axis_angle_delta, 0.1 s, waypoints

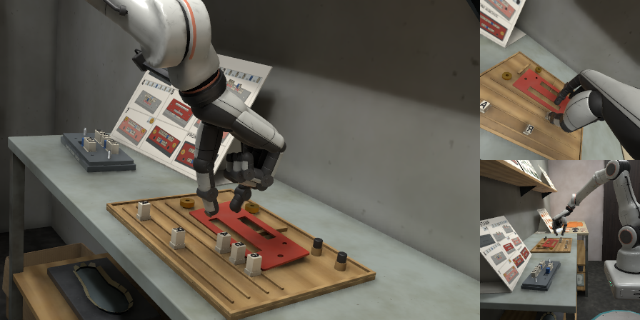R 494 -394 89, 0 0 -100, 100 0 0, 8, tips 30 44 177, 30 90 178, 7 58 91, -14 53 83, -30 53 77. Base. Camera 15 -1037 388, 58 76 -27, 81 -58 12

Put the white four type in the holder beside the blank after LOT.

position: -0.1 -1.2 -1.8; rotation: -0.99 -0.12 -0.06 0.9; thumb: 0.1 0.1 0.0; index: 0.0 0.0 0.0; middle: 0.0 0.0 0.0; ring: 0.0 0.0 0.0; little: 0.1 0.0 0.1
base: 0.0 0.1 0.0
